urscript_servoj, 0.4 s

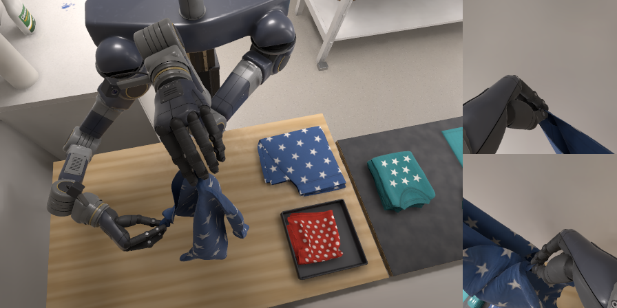R joints 67 52 -54 98 103 -64 32, 508 -187 1168, -1 95 -31, 100 3 7, 0, tips 15 41 125, 22 51 126, 9 53 127, -13 47 122, -28 49 109. L joints -52 90 -6 78 -59 -86 3, 506 -64 1478, 81 20 -55, -57 9 -81, 0, tips 15 -42 124, 22 -51 126, 4 -47 125, -13 -47 122, -28 -49 110. Torso joints 609. Base. Camera 645 -47 1852, -39 10 -92, 22 97 1
servoj([1.1768, 0.9147, -0.9426, 1.7110, 1.8017, -1.1090, 0.5660]) # right
rq_move(255) # right
set_thumb([0.015, 0.041, 0.125]) # right
set_index([0.022, 0.051, 0.126]) # right
set_middle([0.009, 0.053, 0.127]) # right
set_ring([-0.013, 0.047, 0.122]) # right
set_little([-0.028, 0.049, 0.109]) # right
servoj([-0.9076, 1.5628, -0.1070, 1.3677, -1.0215, -1.4961, 0.0463]) # left
rq_move(255) # left
set_thumb([0.015, -0.042, 0.124]) # left
set_index([0.022, -0.051, 0.126]) # left
set_middle([0.004, -0.047, 0.125]) # left
set_ring([-0.013, -0.047, 0.122]) # left
set_little([-0.028, -0.049, 0.110]) # left
set_torso([0.609])
set_base([0.000, 0.000, 0.0000])

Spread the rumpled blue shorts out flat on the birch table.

servoj([1.1695, 0.8434, -0.9764, 1.7504, 1.7637, -1.0522, 0.6619]) # right
set_thumb([0.021, 0.082, 0.100]) # right
set_index([0.018, 0.027, 0.113]) # right
set_middle([0.005, 0.039, 0.119]) # right
servoj([-0.9162, 1.5743, -0.1270, 1.3182, -1.0504, -1.4924, 0.0856]) # left
rq_move(253) # left
set_thumb([0.021, -0.081, 0.100]) # left
set_index([0.018, -0.026, 0.113]) # left
set_middle([0.005, -0.035, 0.118]) # left
set_ring([-0.013, -0.048, 0.121]) # left
set_little([-0.027, -0.050, 0.110]) # left
set_base([0.000, 0.000, 0.0001])
